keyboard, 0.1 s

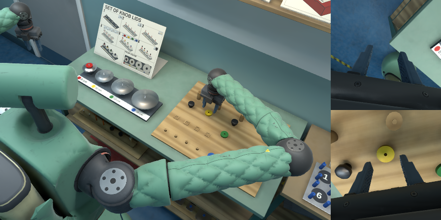R 265 1066 898, 0 100 0, 82 0 -57, 52. L -644 942 1173, 0 100 0, 99 0 -10, 48. Base. Camera 1124, 3 77 64, 100 -4 0

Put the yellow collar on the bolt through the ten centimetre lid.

R> d2 f5 w2
